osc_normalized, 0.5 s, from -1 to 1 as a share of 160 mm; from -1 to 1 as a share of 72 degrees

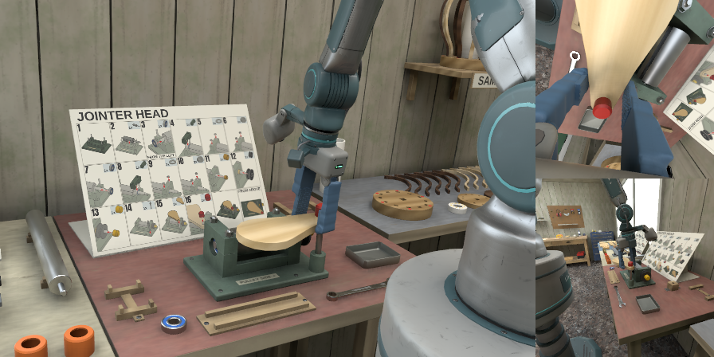R 514 -54 926, 15 2 -99, 98 14 15, 53. Base. Camera -233 518 1283, 80 -52 -30, -53 -85 8

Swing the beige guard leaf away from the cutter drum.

[-0.122, 0.045, -0.018, -0.017, -0.009, 0.440, 0.11, 0.000, 0.000, 0.000]
